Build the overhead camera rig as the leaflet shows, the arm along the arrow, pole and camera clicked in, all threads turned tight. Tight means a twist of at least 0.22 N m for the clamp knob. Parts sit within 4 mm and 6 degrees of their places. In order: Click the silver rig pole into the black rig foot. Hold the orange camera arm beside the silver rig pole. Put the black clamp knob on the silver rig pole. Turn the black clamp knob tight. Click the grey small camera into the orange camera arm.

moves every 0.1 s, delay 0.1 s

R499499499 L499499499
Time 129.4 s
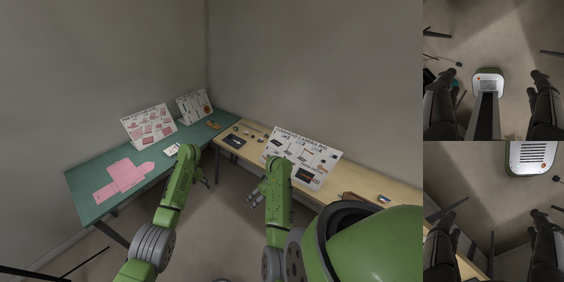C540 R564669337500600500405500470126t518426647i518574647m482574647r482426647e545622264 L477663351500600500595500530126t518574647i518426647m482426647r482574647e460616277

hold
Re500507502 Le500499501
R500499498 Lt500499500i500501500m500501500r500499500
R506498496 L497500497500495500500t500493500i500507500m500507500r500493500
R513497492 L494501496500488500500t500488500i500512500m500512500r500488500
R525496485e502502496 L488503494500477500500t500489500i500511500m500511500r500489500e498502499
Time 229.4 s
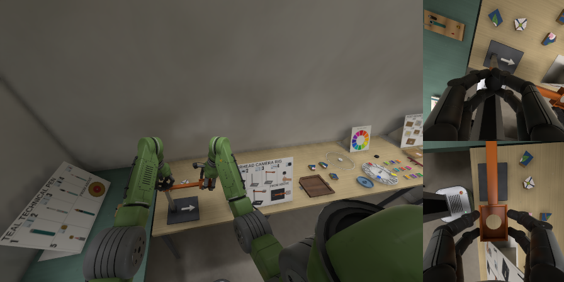C540 R492658355474597496486500599046t518469646i518531647m482532647r482469646e531624288 L442652347500600500591500542000t522503643i518488646m482497644r482509645e446600271

hold
L501497500501504500500
hold
hold
Rt500507499i500490498m500490498r500510498 Lt497497499m500508496
R500498499t500502500i500496500m500497500r500504500 L501496500t497507502i500505498m500497500r500498499
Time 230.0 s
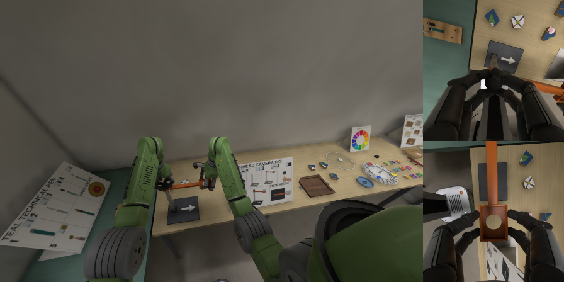C540 R492658355474597496486500599046t518469647i518531647m482532647r482469646e531624288 L442652347500600500593500537000t522503643i518488646m482497644r482510645e446600271

Rt500499500i500501500m500501500r500499500 Lt497527505i500483502m500474504r500520503
R500498499t500499500i500501500r500499500 L500495500t498540504i500468501m500458503r500535502
R500497499t500499500i500502500m500502500r500499500 Lt497540505i500465500m500453503r500536501
R500496499t500498500i500502500m500502500r500498500 L500497499t497528499i500478499m500462499r500522499
R500487499t500495500i500505500m500506500r500495500 L500488498t498511499i500491499m500486499
R501477499t500491500i500509500m500509500r500490500 L500478498500498500500t499503499m500498499e500493505
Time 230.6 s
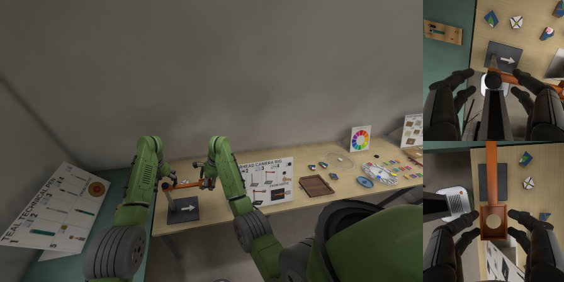C540 R492657355474597496486500599051t518467647i518534647m482534647r482467646e531623288 L442650348500600501593500535073t519544648i518455647m482454647r482545647e446599271

R508472502t500492500r500492500 L500478499500485500500m500503501e500498506
R517474505e501488504 L500484499500472500500e499498506
R525480508r500498500e502497507 L499489499500464500500e499497505
R529486511 L497493500499460500500m500501500
R531491512r500499500 L496494501500459500500
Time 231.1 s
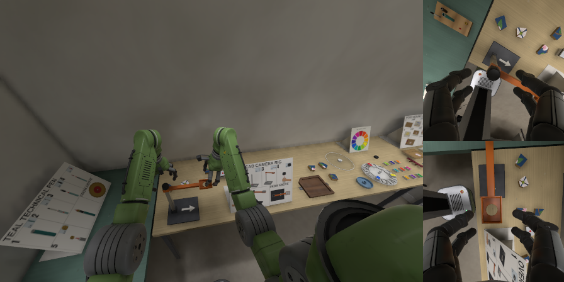C540 R500646358474597497486499599069t518457647i518542647m482542647r482458646e534616292 L442643348500600501570500571078t518547647i518453647m482452647r482547647e446599273

R529495511 L496496500500459500500
R522496508i500501500 L496497500500458500500
R515497504 L496497500500458500500
R507498501 L496498499500459500500
R502499499 L496499499500460499500
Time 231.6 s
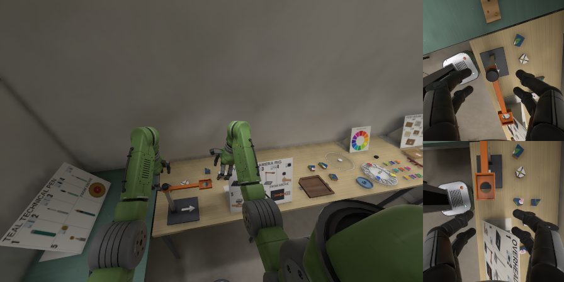C540 R512644363474597496486500599069t518457647i518543647m482542647r482457646e537612294 L440641348500600500499500600078t518547647i518453647m482453647r482547647e445602275

L497500500500461499500
L497500500500465500500
L498499499500474500500
L500499498500484500500
L500499498500493500500
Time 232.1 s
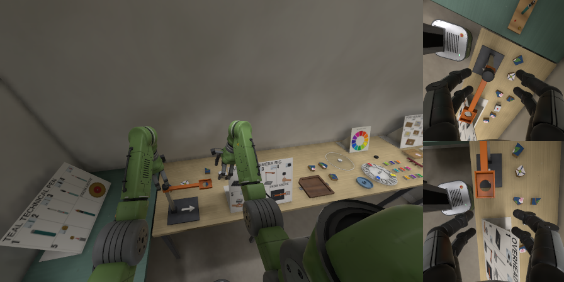C540 R512644363474597496486500599069t518457647i518543647m482542647r482457646e537612294 L438641349500600500442500581078t518547647i518453647m482453647r482547647e444605276

hold
hold
B502498497
B509492488
R501500500 B519484475
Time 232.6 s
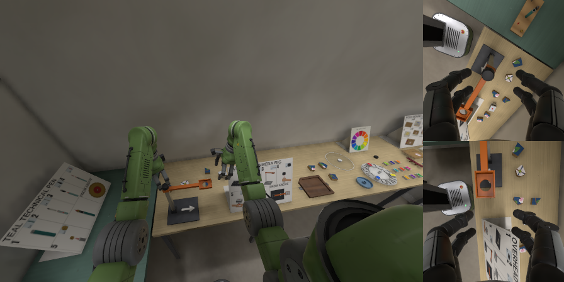C540 R513643363475597496486500599069t518457647i518543647m482542647r482457646e539612296 L439641349500600500439500579078t518547647i518453647m482453647r482547647e445605279

B529476463
B537469453
B542464445
B544461441
B544460440
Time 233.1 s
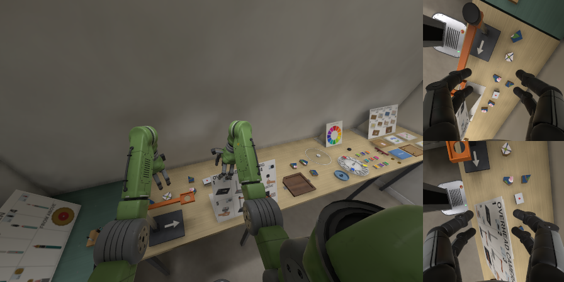C540 R513644363475597496486501599069t518457647i518543647m482542647r482457646e541612296 L439642349500600500439500579078t518547647i518453647m482453647r482547647e447605281

B543462443
B539466448
B532472457
B524479468
B515487480
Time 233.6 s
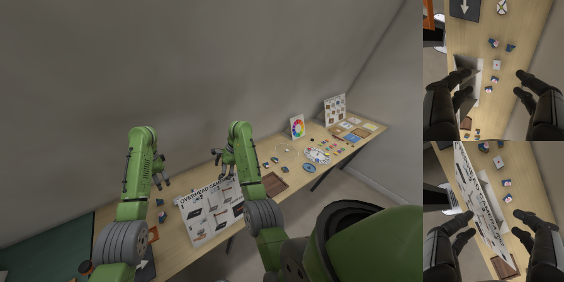C540 R512644362474596496486500599069t518457647i518543647m482542647r482457646e537612292 L438641348500600500439500579078t518547647i518453647m482453647r482547647e443605274

hold
hold
hold
hold
hold
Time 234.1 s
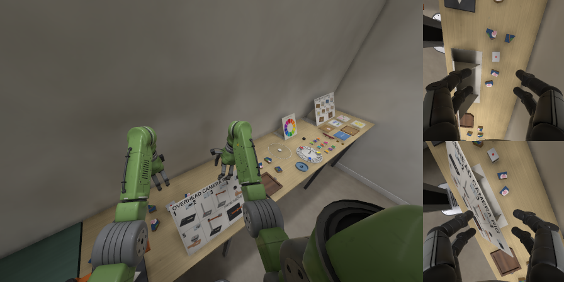C540 R512643363475597497486500599069t518457647i518543647m482542647r482457646e538612295 L438641349500600501439500579078t518547647i518453647m482453647r482547647e445605277

hold
hold
hold
hold
L499498496
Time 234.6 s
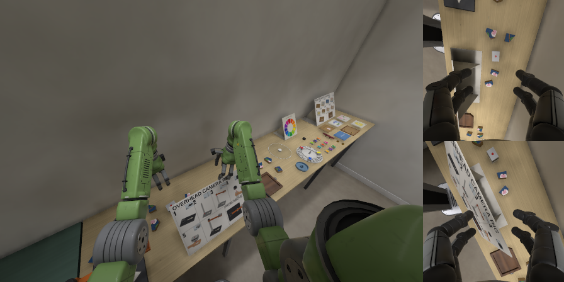C540 R512644363474597496486500599069t518457647i518543647m482542647r482457646e537612293 L438641349500600500439500579078t518547647i518453647m482453647r482547647e444605275

L499501497
L499509500
L499519501e499509501
L498532502e499512497
L498543502
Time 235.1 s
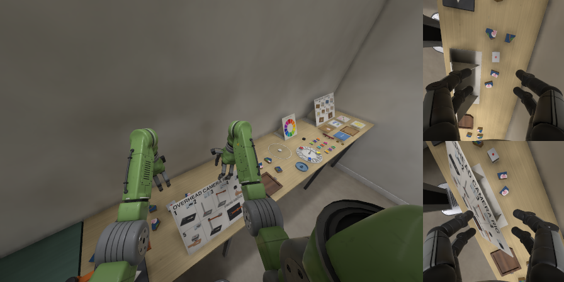C540 R512644363474597496486500599069t518457647i518543647m482542647r482457646e537612294 L438647349500600500439500579078t518547647i518453647m482453647r482547647e444609276

L498549501
L498551501
L498553500
L499553501
L499553500
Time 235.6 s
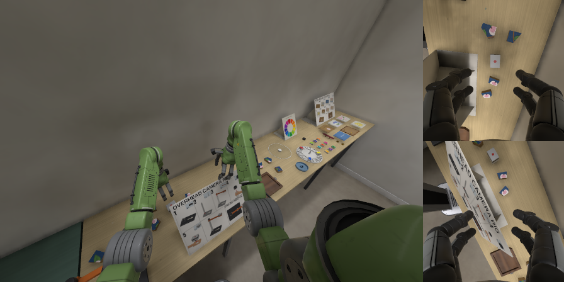C540 R512644363474597496486500599069t518457647i518543647m482542647r482457646e537612294 L437674351500600499439501579078t518547647i518453647m482453647r482547647e444623275

L499552500
L500550499
L500543500
L500531499
L500517499
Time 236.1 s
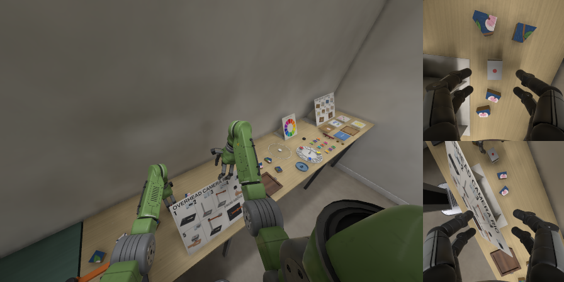C540 R512644363474597496486500599069t518457647i518543647m482542647r482457646e537612294 L437700351500600499439501579078t518547647i518453647m482453647r482547647e444629275

L500507498
hold
hold
hold
hold
